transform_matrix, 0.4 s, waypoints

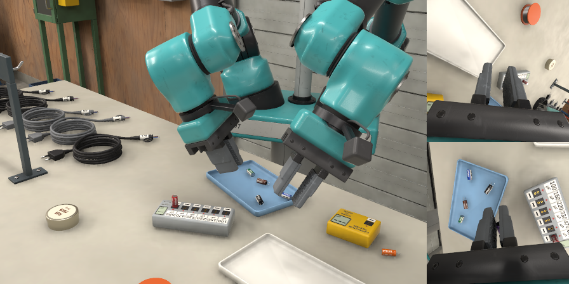R 706 -1 90, -12 43 -89, 96 -17 -21, 9. L 836 131 127, 36 -44 -82, 9 -86 50, 20. Camera 1389 225 435, -86 -32 -39, -35 94 -1
right matrix: 0.241 0.964 -0.116 0.706 0.885 -0.169 0.435 -0.001 0.399 -0.207 -0.893 0.090; gripper: 0.009
left matrix: 0.929 0.090 0.359 0.836 0.253 -0.862 -0.440 0.131 0.269 0.500 -0.823 0.127; gripper: 0.020

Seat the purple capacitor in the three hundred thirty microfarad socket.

right matrix: 0.895 0.420 -0.149 0.738 0.423 -0.695 0.581 -0.019 0.141 -0.583 -0.800 0.088; gripper: 0.000
left matrix: 0.929 0.090 0.358 0.837 0.253 -0.862 -0.440 0.131 0.269 0.500 -0.823 0.127
